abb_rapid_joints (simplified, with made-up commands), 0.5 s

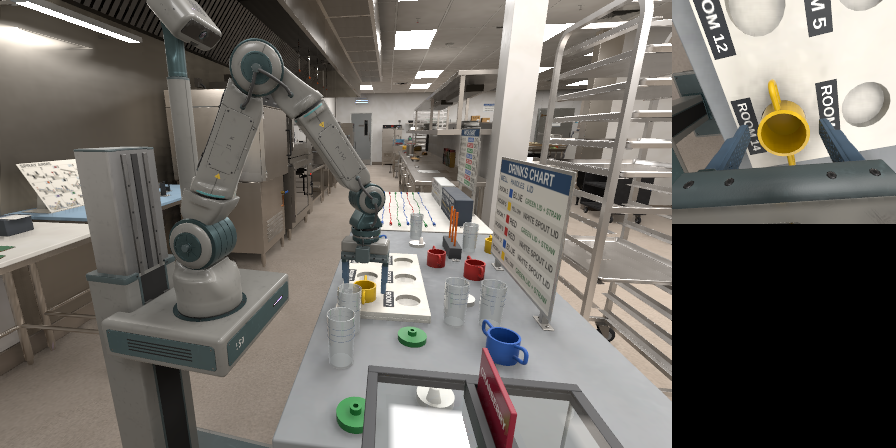R joints -1 18 23 129 -12 35 -56, 406 138 52, 0 0 -100, 100 -1 0, 82. Torso joints 499. Base. Camera 537 -639 422, -25 93 -26, 97 25 0
MoveAbsJ [-1.0,17.8,23.3,129.2,-11.9,35.1,-56.1], v10, fine, tool0;
g_MoveTo 82.3;
Set_torso [499.4];
Set_base [0.0,0.0,0.0];

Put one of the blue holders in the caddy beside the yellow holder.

MoveAbsJ [6.0,15.8,23.9,116.4,-7.8,49.4,-68.4], v200, fine, tool0;
